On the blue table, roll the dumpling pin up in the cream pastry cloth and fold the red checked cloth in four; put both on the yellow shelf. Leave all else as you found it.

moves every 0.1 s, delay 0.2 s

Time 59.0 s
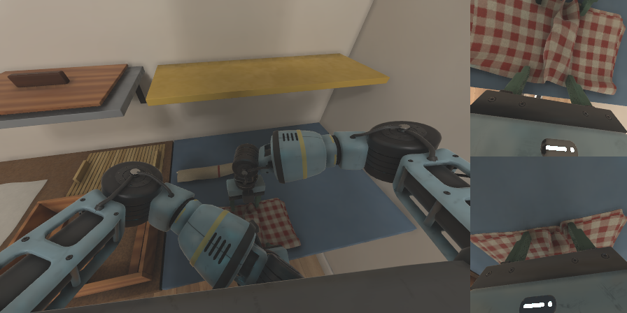C547 R510636315501599488599501516074e580558304 L515636281494588547599500514072e452571291 E494547

R502504500499500499490 L499503500499500500490
R502504500500500499490 L500503500499500500490
R501504500500500499490 L500503500499500500490
R502504500500500499490 L500503500499500500490
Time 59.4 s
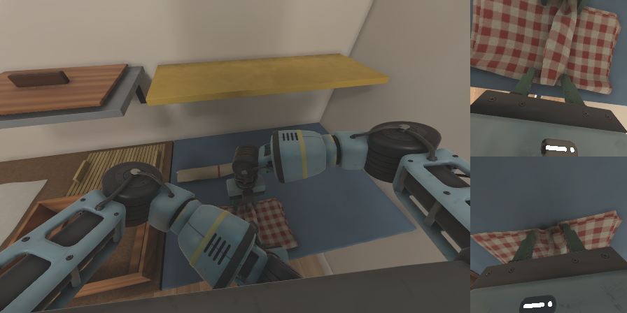C547 R510636315501599488599501516055e580558304 L515636281494588547599500514052e452571291 E494547

R502504500500500499490 L499503500499500500490
R502504500500500499490 L499503500500500500490
R502504500500501499490 L500503500500500500490
R502504500500501499490 L500503500499500500490
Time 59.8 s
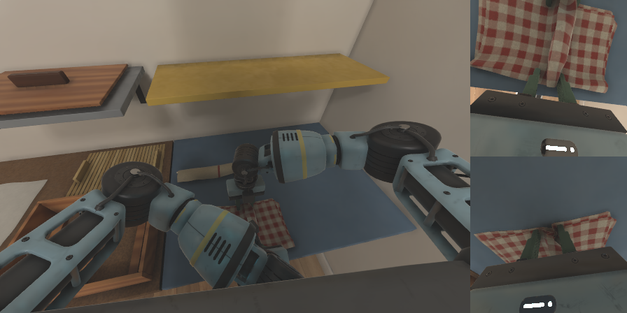C547 R510636315501599488599501517035e580558304 L515636281494588547599500514033e452571291 E494547

R502504500499500499490 L500503500499500500490
hold
R502504500500500499497
hold
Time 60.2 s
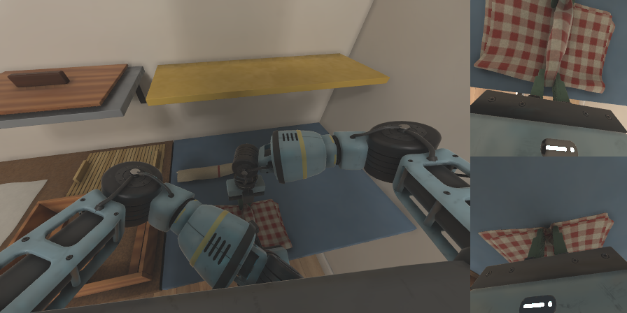C547 R510636314501599488599501516017e580558304 L515636281494588547599500513016e452571291 E494547

hold
R502504500500500499496 L500503500499500500496
R502504500500500499509 L500503500499500500509
hold
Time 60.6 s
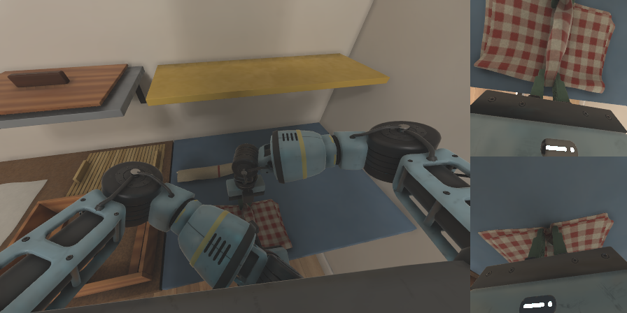C547 R510636314501599488599501516016e580558304 L515636281494588547599500513016e452571291 E494547

hold
hold
R500500501500500500500 L500500501500500500500
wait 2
R500501500
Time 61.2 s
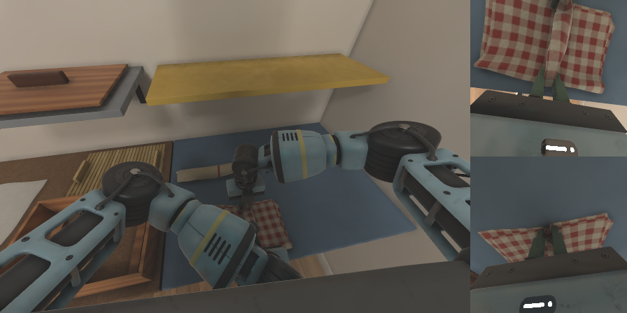C547 R510636314502599488599500517016e580557304 L515636281494588547599500513016e452571290 E494547

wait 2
R500498499 L500498499
R501494498 L500494499
R501491498 L500491500
R500491498 L500491500
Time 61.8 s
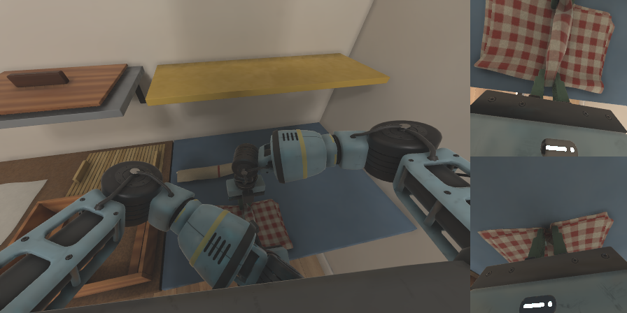C547 R510636314502599488599500517016e580557303 L515636281494588547599500513016e452570290 E494547

R500494498 L500494500
hold
R500500500
R500500500500500500490 L500500500500500500492
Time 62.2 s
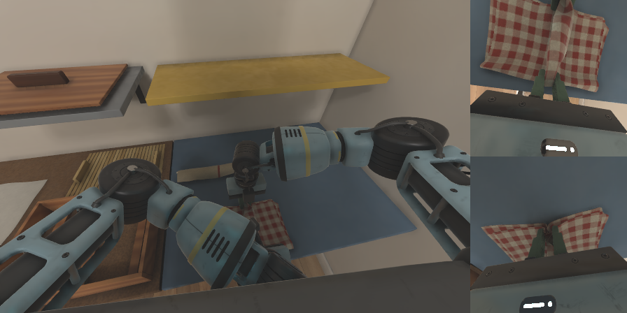C547 R510632313502599488599500516016e581555304 L515632281494588547599500513016e452569291 E494547

L500500500500500500492
R500501500500500500493 L500500500500500500493
R500501500500500500494 L500501500500500500495
R500500500500500500494 L500500500500500500495
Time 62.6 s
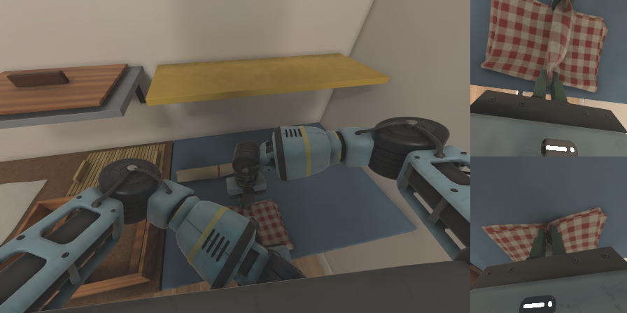C547 R510632313502599488599500516013e581555304 L515632281494588547599500513010e452569291 E494547

R500496500 L500496500
R500491500 L500491500
R500486500 L500487500
R500483500 L500483500500500500490
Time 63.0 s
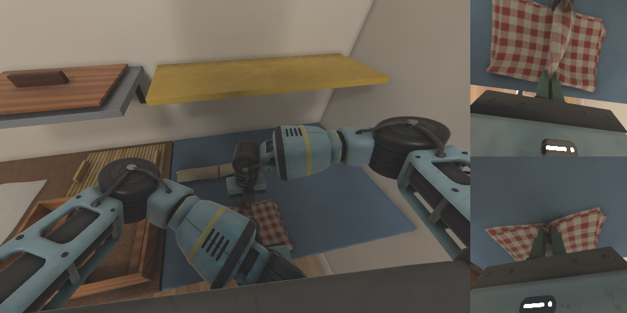C547 R510631313501599488599500516013e582555304 L515631281494588547599500513003e452569291 E494547

R500483500 L500483500e501488503
R500486500 L500486500e503485503
R500492500 L501492500e502489502
hold
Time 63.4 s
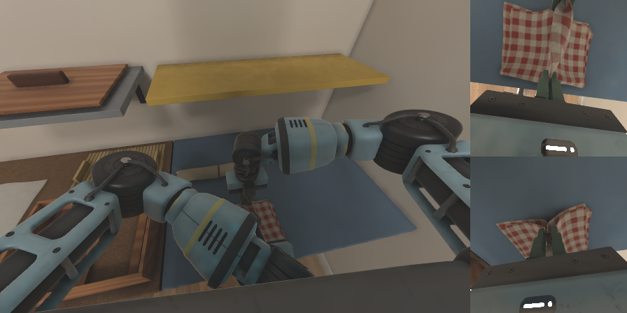C547 R510625313501599488599501516013e583552304 L515625281494588547599500513003e452565292 E494547

hold
hold
R500500500500500500512
hold
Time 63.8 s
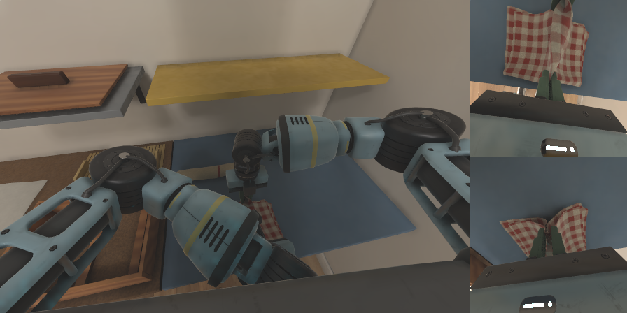C547 R510623313501599488599501516013e583551304 L515623281494588547599500514003e452562293 E494547

hold
hold
hold
R500502500496500499500
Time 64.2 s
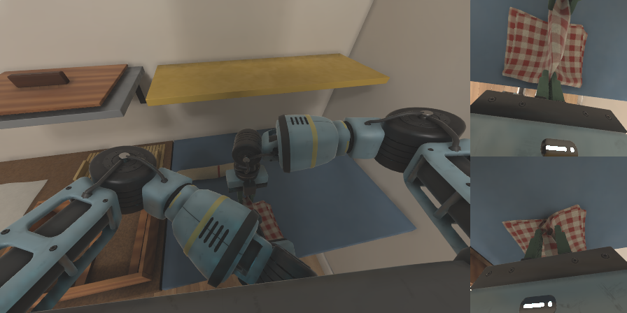C547 R510623313501599488599501516025e583551304 L515623281494588547599500514003e452562293 E494547

R500504500490500498500
R500504500487500497500
R500504500488500497500 L499500500
R500503500492500498500
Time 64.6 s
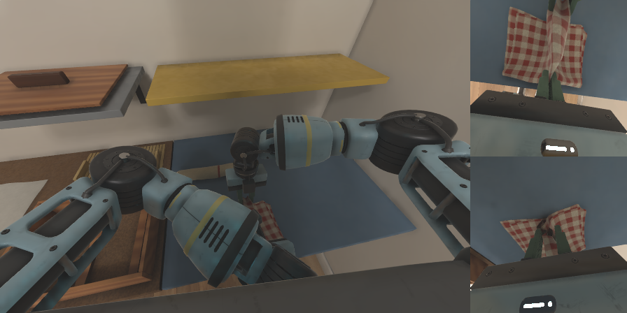C547 R510624313503598479599500516025e581552304 L515623281494588547599500514003e452562293 E494547

hold
hold
R500500500500500500490
R500500500500500500490
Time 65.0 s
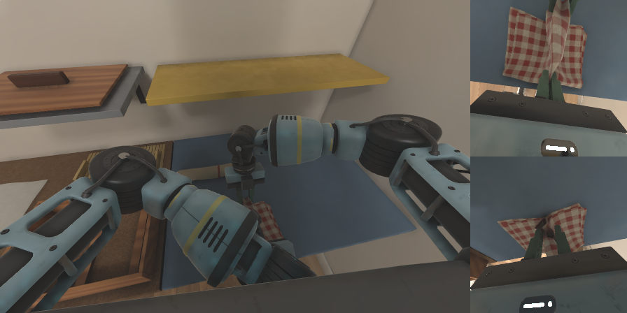C547 R510625313505595469599500516025e578554304 L515623281494588547599500514003e452562293 E494547

R500500500500500500490
R500500500500500500493
R500500500500500500493
hold
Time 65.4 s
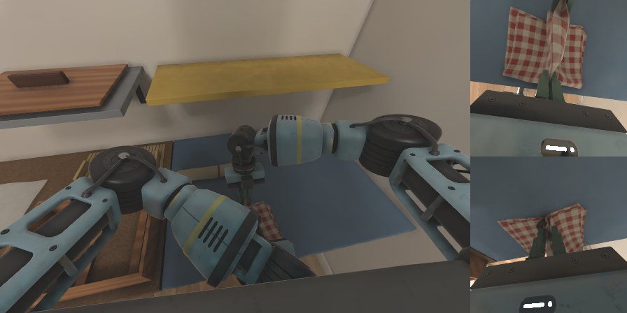C547 R510625313505595469599500516007e578554304 L515623281494588547599500514003e452562293 E494547

R500500500500500500495
hold
hold
hold
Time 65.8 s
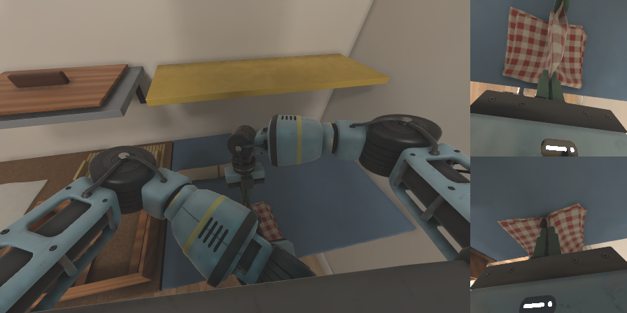C547 R510625313505595469599500516003e578554304 L515623281494588547599500514003e452562293 E494547

R500496500
R500491500
R500484501
R500479500
R500475500
R500476500
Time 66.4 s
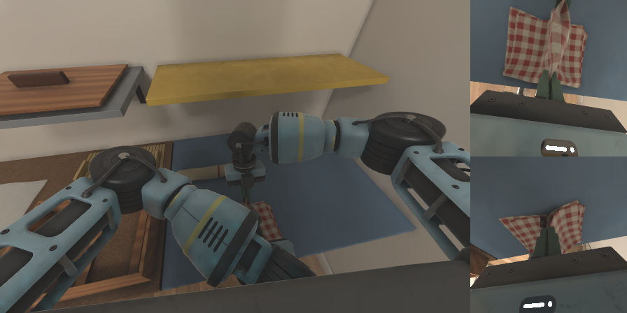C547 R510621313505595469599500516003e578552305 L515623281494588547599500514003e452562293 E494547

R500482500
R500488501
R500493501
hold
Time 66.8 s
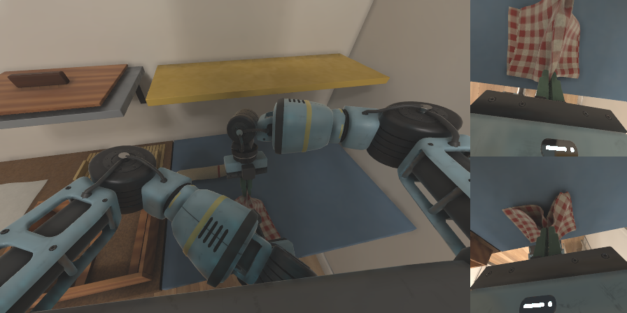C547 R510612313505595469599500517003e579548305 L515623281494588547599500514003e452562293 E494547

hold
hold
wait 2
R500503502 L501502498
R500507502 L501504498
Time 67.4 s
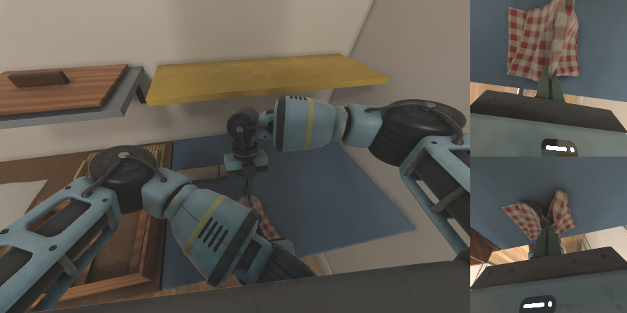C547 R510610313505595469599500517003e580547305 L515623281493588548599500514003e452562293 E494547

R500513501 L500507498
R500518500e499506500 L500508499498500500500
R500521499 L500508499
R500520499 L500507500
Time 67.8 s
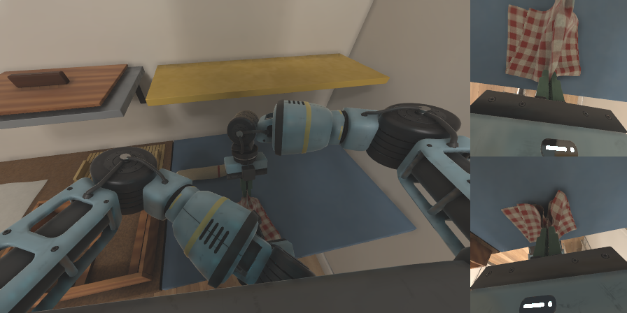C547 R511614313505595469599500516003e579549305 L515625281493588547599500514003e452563293 E494547

R500516499 L500505500
R500510499500500500519 L500504500500500500519
R500505499
hold
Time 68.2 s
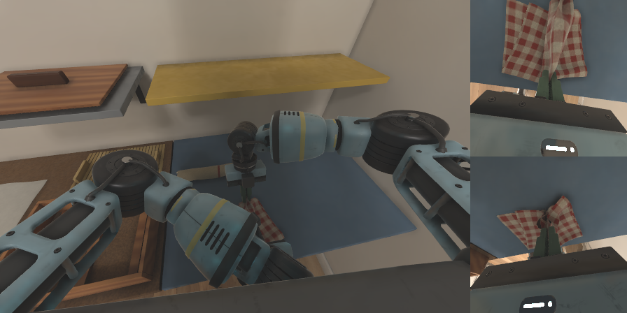C547 R511622313505595469599500516003e579552304 L515627281493589546599500514005e452564292 E494547

hold
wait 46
L500499500
R501497501 L500494500
R501494502500500500490 L500488499500500500490
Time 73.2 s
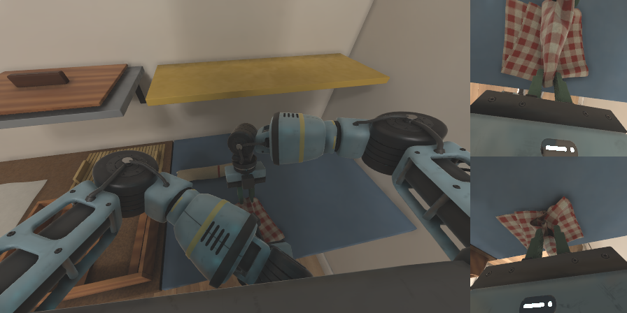C547 R511622312505595469599500516022e578553304 L515628281493589546599500514022e452565292 E494547

R502490504 L498480498e500484504
R506488504 L495475498e500472506
R515490501 L485478500500498500500e490474506
R523495497 L474487503500497500500e480477505
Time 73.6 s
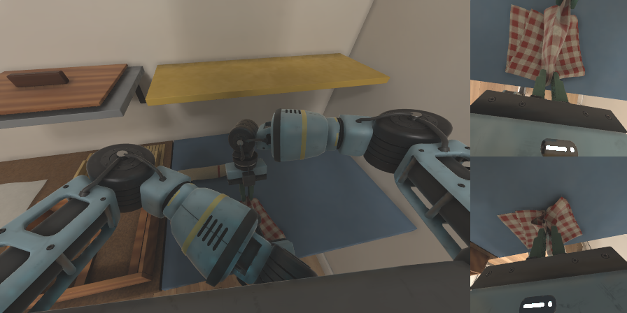C547 R511620313505595469599500516012e579552304 L515622280494589546599500514012e452561293 E494547

R527501492 L468498508499497500500e471477505
R527506487 L467506514497498500500e464486503
R522510482 L473512521495498499500e461497500
R516512479 L480516525494499499500
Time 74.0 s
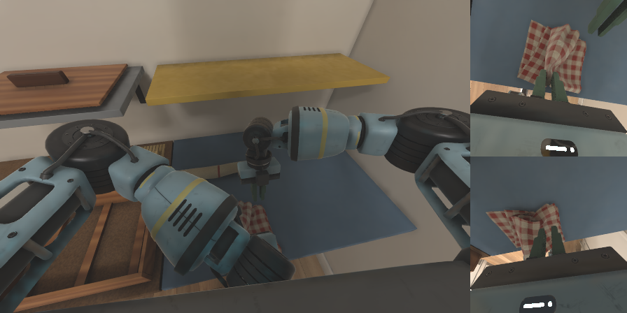C547 R521618311505595469599500516012e588550303 L503617283492589545599500517012e445550295 E494547

R510510482 L487514521495500499500
R507508487 L492510514496500499500
R503503493 L496505507
hold
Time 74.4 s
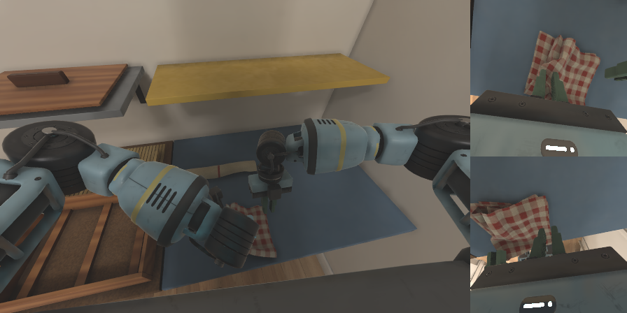C547 R528623303505595469599500516012e596552299 L495623292493592538598500518012e430550295 E494547

hold
hold
hold
R499502499503500503488 L497500501499500500488
R498504497505501506500 L492501502497500500500
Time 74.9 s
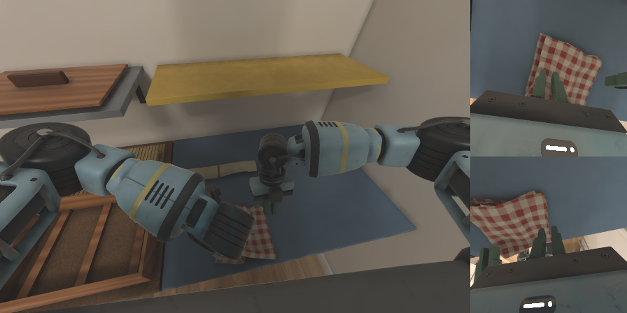C547 R528623302505595469599500516012e597552299 L495624293493593537598500518012e428551295 E494547

R497505494508501508500 L487503503495500499500
R496505492511500510500 L484504504494500499500
R495505491512500512500 L482504504494500499500
R495505491511501512500e520503488 L483504504495500499500
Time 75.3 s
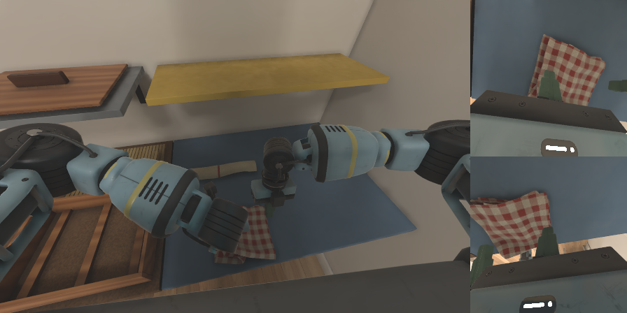C547 R527624301500597474599504516000e601553297 L492624294493594534598500518000e423551294 E494547

R496507492509501510500e514504491 L487509503495500499500
R496510493507500507500 L490514504496500499500e489505496
R496516495 L496519504e497508498
R497518497501500501500 L500520504e503511499
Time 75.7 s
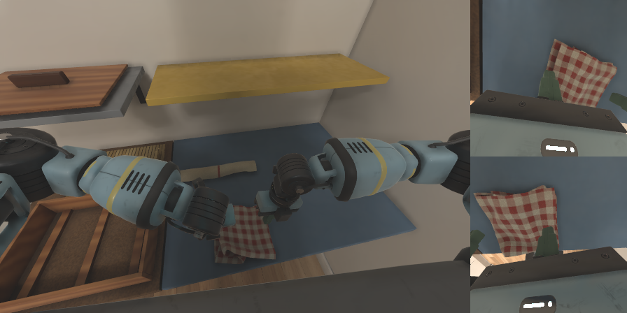C547 R525627298484598492597517517000e609555292 L485626296495596526598500518000e414552292 E494547

R499518498 L502520501e505512500
R500514500 L502514501
R500510500 L502509500
R500506500 L501506500
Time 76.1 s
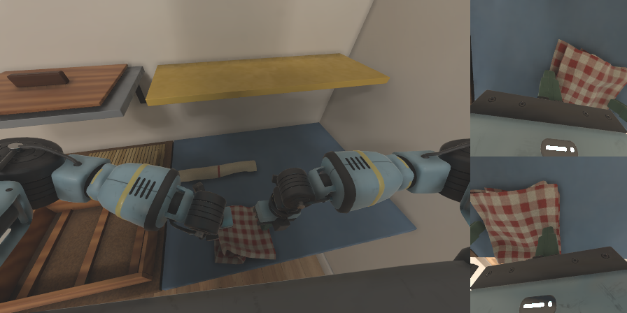C547 R524634296480598496596521518000e609559291 L484635297495597523598500518000e414556291 E494547

hold
R500504500
hold
hold
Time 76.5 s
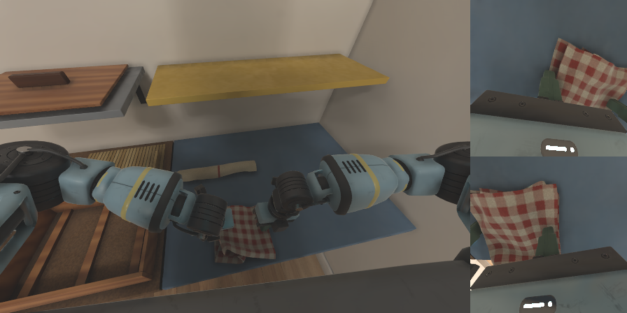C547 R524637296480598497596521518000e609560292 L484637297496597524598500518000e415557292 E494547

R504504501 L499503500
R508503504
R514503508 L497503501
R519503512 L494503502
R520503515 L490503504
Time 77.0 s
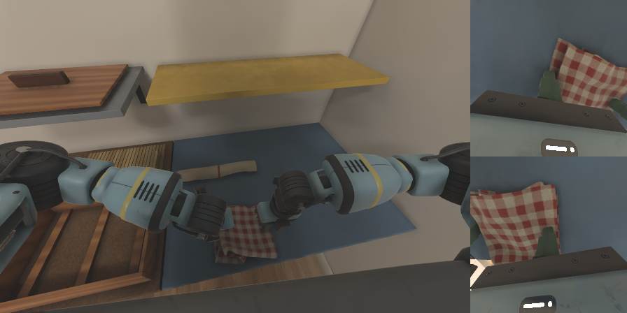C547 R526636297479598496596521518000e610560291 L484637297496597524598500518000e415557292 E494547

R520503517 L486503506
R519503519 L484503507
R519503519 L483503508
R519503519 L483503509
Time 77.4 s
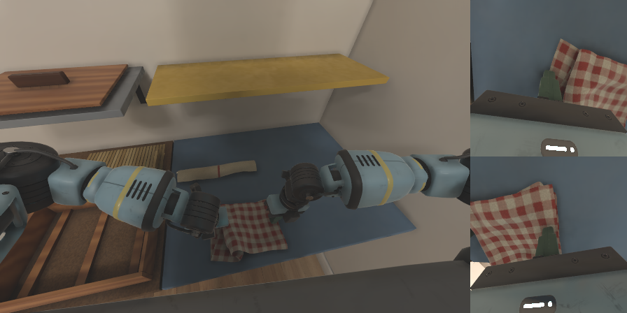C547 R534636303479598496596521518000e615558287 L480637299496597523598500518000e411557291 E494547

R519503519 L483503509
R518503519 L484503508
R517503518 L484503507e489495496
R514503515 L487503506
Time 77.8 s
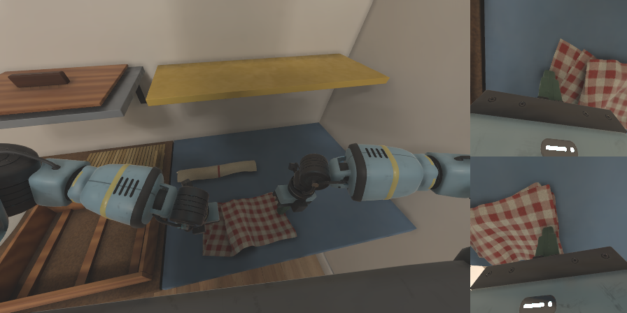C547 R541636311479598496596521518000e619557284 L474637302496597523598500518000e405556288 E494547

R510503510 L491503505
R506503506 L494503503
hold
hold
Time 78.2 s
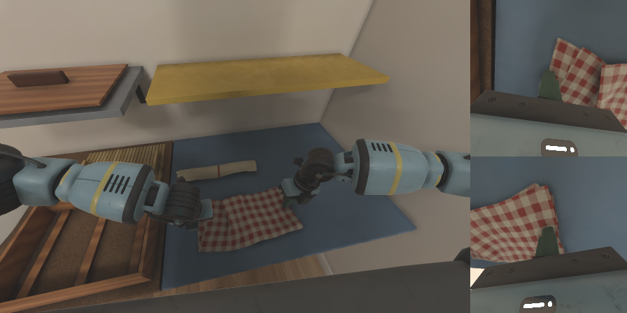C547 R546636316479598496596521518000e621556283 L470637304496597523598500518000e401554287 E494547

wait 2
L499499501
L501496503
L508492509
L515490515
L520493521
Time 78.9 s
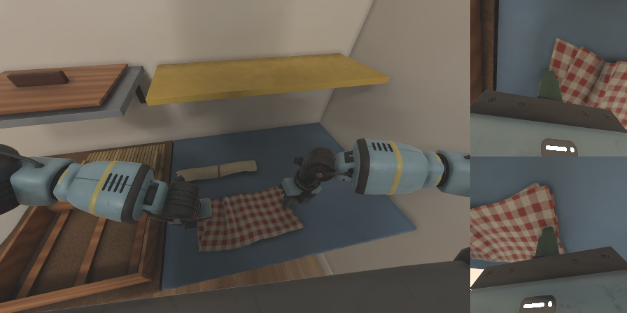C547 R546636316479598496596521518000e621556283 L470636305496597523598500518000e401553287 E494547

L522497524
L521502522
L517506518e519502507
L510508511
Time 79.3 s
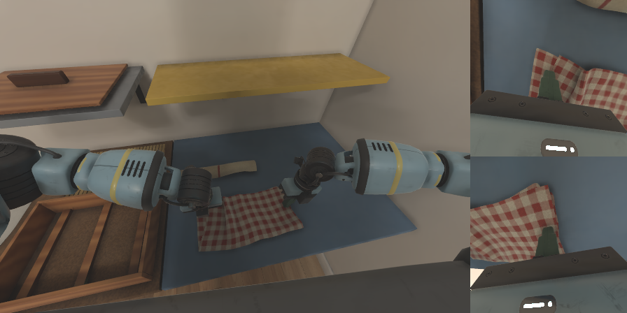C547 R546636316479598497596521518000e621556283 L477633313495597523598500518000e409552290 E494547

L503508505
L498506501
L495504499
L492502497
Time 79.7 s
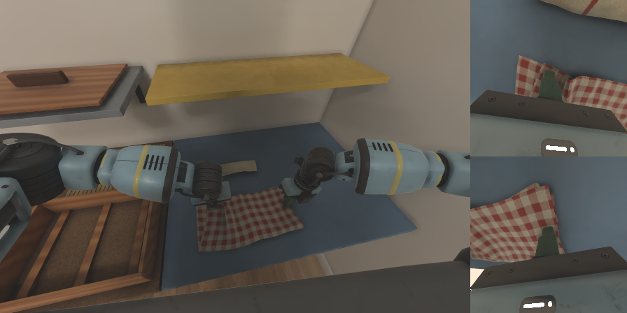C547 R546636316479598496596521518000e621556283 L482636318495597523598500518000e415554292 E494547

L489502497
L487502497
L487502497
L487502497
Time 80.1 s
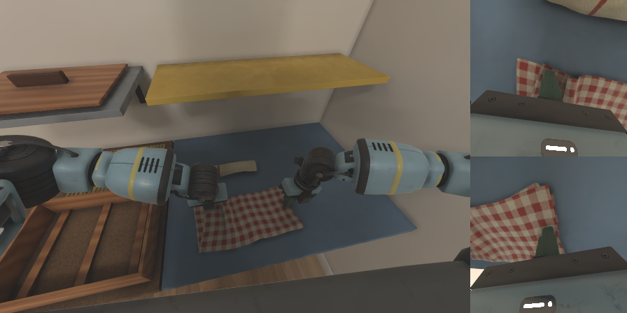C547 R546636316479598497596521518000e621556283 L480637317496597523598500518000e412554291 E494547

L488502497
L489502497
L492502498
L495502499
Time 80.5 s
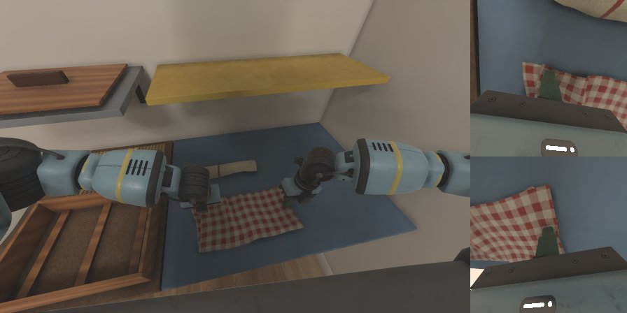C547 R546636316479598497596521518000e621556283 L474637316496597524598500518000e407553289 E494547

hold
hold
hold
L496502500
L493502499
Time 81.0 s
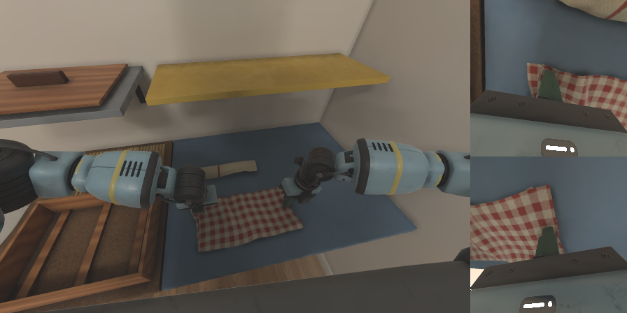C547 R546636316479598497596521518000e621556283 L472637315496597524598500518000e405553288 E494547

L490502499
L489502499
L490502499e494496497
L493502500
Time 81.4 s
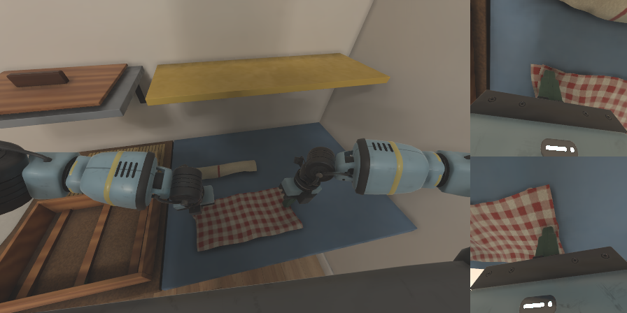C547 R546636316479598497596521518000e621556283 L470637315496597523598500518000e403553288 E494547

hold
L500502501
hold
hold
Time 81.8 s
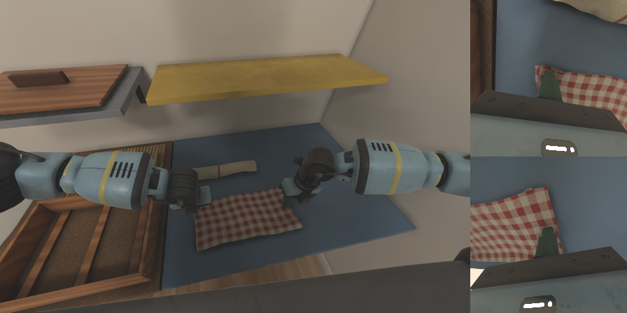C547 R546636316479598497596521518000e621556283 L468637315496597523598500518000e401552287 E494547

hold
R501500500500500499540 L500499501500500500540
R500497500499500499540 L501495500500500500540
R493492502498500498540 L506490496501500500540
R486487503496500497540 L514487490503500501540
